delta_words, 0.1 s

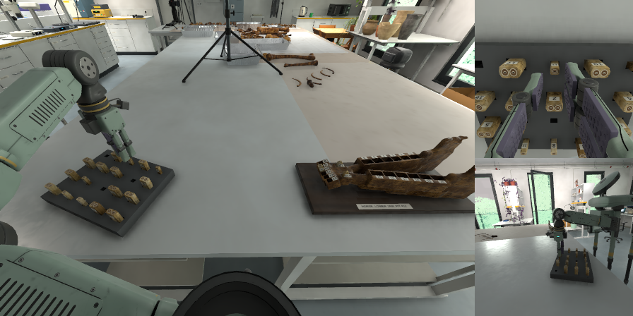R -361 363 416, 0 100 0, 94 0 -35, 26. Base. Head -1 43. Camera 451, 0 68 73, 100 0 0

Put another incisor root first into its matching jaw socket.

R right 1 down 8 away 1 tipaway 0
